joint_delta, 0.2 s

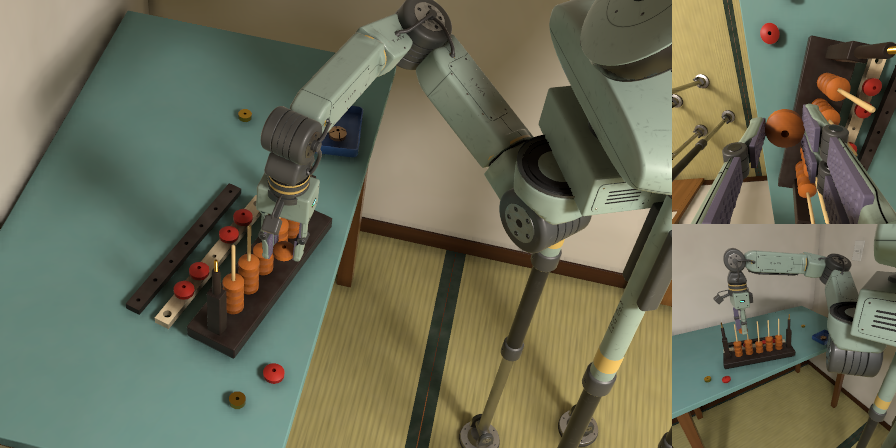R joints 68 111 -75 114 -65 94 -10, 639 -46 960, 1 0 -100, 86 -51 1, 34. Torso joints 609. Base. Camera 886 1045 2300, -19 -63 -75, -98 21 7

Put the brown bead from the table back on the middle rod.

R528514520449520538476496
